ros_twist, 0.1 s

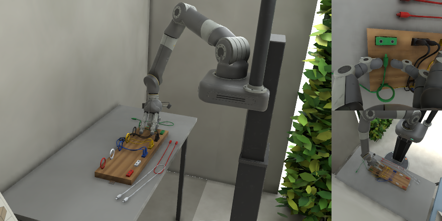R 456 -190 37, -13 21 -97, 0 98 21, 18, tips 0 -22 158, 30 123 159, 0 19 160, -30 124 158. Base. Camera -93 1482 851, 26 -89 -37, -95 -30 6

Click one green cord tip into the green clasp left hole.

twist: {linear: {x: 0.000, y: 0.000, z: 0.030}, angular: {x: 0.00, y: 0.00, z: 0.00}}
gripper: {position: 0.018}
thumb: {thumb_x: 0.000, thumb_y: 0.000, thumb_z: 0.000}
index: {index_x: 0.000, index_y: 0.000, index_z: 0.000}
middle: {middle_x: 0.000, middle_y: 0.000, middle_z: 0.000}
ring: {ring_x: 0.000, ring_y: 0.000, ring_z: 0.000}
cmd_vel: {linear: {x: 0.000, y: 0.000}, angular: {z: 0.00}}
